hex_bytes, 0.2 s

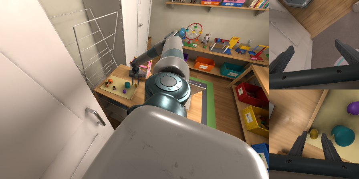R 11 716 680, 0 100 0, -99 0 11, 45. L -325 330 -566, 0 100 0, 57 0 -82, 128. Base. Head -65 50. Camera 1508, 0 77 64, 100 0 0

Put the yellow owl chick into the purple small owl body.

8057FF802800800800A51800800800800800800000800800800800800
